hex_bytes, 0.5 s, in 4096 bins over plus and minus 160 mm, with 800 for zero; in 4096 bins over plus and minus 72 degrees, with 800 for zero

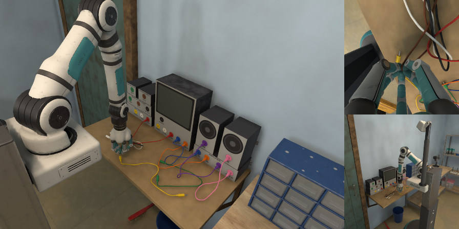R -202 795 846, 0 100 0, 91 0 -42, 3, tips 0 -10 144, 10 -4 143, 6 8 143, -5 7 143, -9 -3 143. Base. Camera 853, 4 55 83, 100 -7 0

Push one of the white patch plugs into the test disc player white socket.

7EF8107F9800800800FFF800800800800800800800800800800800800800800800800800800
